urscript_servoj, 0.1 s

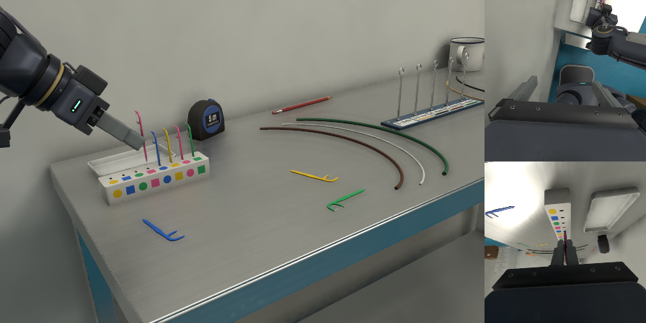R joints -26 57 18 95 -96 57 -66, 555 56 880, 70 -12 -71, 17 99 0, 5. L joints 41 -27 48 98 -1 92 3, 289 195 1176, 17 0 -99, 0 -100 0, 110. Torso joints 465. Camera 290 -514 1089, 58 72 -39, 76 -65 -6
servoj([-0.4618, 0.9910, 0.3095, 1.6507, -1.6831, 0.9972, -1.1562]) # right
rq_move(243) # right
servoj([0.7183, -0.4748, 0.8304, 1.7177, -0.0142, 1.6029, 0.0477]) # left
rq_move(0) # left
set_torso([0.465])

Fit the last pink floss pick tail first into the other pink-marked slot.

servoj([-0.4599, 0.9995, 0.3041, 1.6519, -1.6932, 0.9913, -1.1432]) # right
rq_move(254) # right
servoj([0.7176, -0.4755, 0.8298, 1.7185, -0.0139, 1.6028, 0.0474]) # left
